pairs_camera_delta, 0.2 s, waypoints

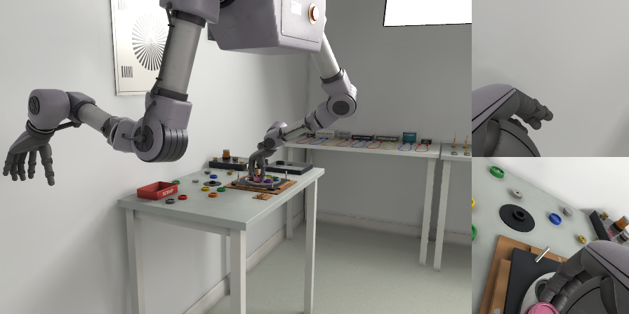R 90 82 1624, 0 98 18, -60 -14 79, 30, tips 15 23 125, 22 68 126, 5 69 126, -12 41 59, -27 38 54. L -520 56 1024, 0 98 19, 83 10 -55, 96, tips 15 12 123, 26 -105 124, 5 -106 125, -16 -106 122, -40 -102 103. Base. Camera 434, 0 -98 -19

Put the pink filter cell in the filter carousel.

R: position x=+0 y=+5 z=+1 grip=-15 thumb thumb_x=+1 thumb_y=+7 thumb_z=-1 index index_x=+0 index_y=-4 index_z=-1 middle middle_x=+0 middle_y=-4 middle_z=-1 ring ring_x=+0 ring_y=+0 ring_z=+1 little little_x=+0 little_y=+0 little_z=+0 | L: position x=+0 y=+0 z=+0
